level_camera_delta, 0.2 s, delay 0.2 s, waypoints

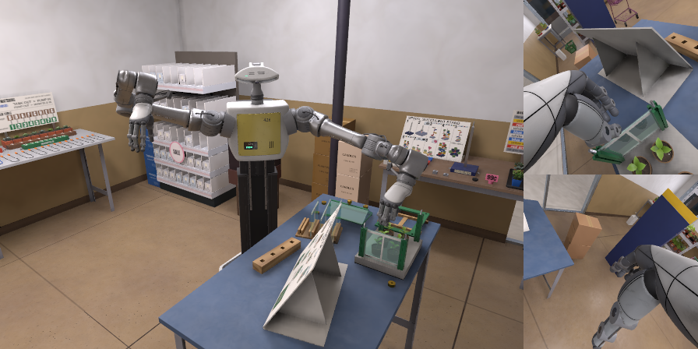R -436 369 1263, 0 100 0, -10 0 -99, 104, tips 9 -10 133, 25 112 135, 6 113 135, -11 113 131. L 440 640 1129, -5 100 5, 71 0 71, 12, tips 16 -38 133, 24 -66 135, 5 -65 133, -11 -44 71. Base. Camera 851, -1 37 93, 100 2 0

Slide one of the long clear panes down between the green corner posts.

R500500499t500500500m500500500 L501493499499499500506t499504501i502499500m502497502r500500499 B500500500
